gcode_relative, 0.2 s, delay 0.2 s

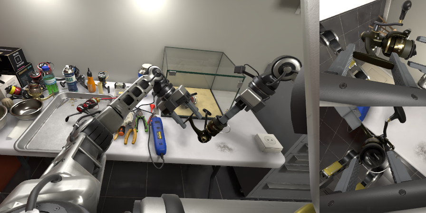R 444 -116 243, 4 43 -90, 75 -61 -25, 50. L 476 -13 189, -37 -72 -59, -13 -59 80, 63. Camera 36 144 579, 79 -7 -61, -1 -100 10

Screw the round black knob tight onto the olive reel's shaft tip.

T1 G91 G1 X0.0 Y0.0 Z0.0 A0.0 B0.0 C-0.5 S7.7
T2 G91 G1 X0.0 Y0.0 Z0.0 A0.0 B0.0 C0.0 S52.9
